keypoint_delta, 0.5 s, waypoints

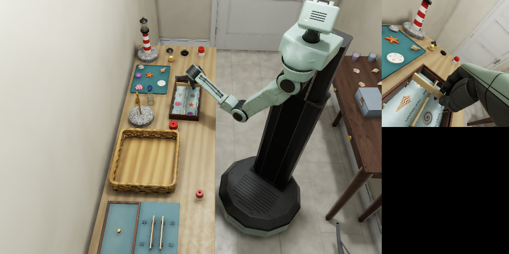R 7 1440 1487, 3 100 7, 7 -8 99, 0, tips 19 45 149, 30 65 150, 8 63 150, -13 52 67. Base. Camera 1522, 0 79 62, 100 0 0

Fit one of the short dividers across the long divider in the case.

R506509502484500491484501500t501512496i499494498m499494496r500500500 B500500500
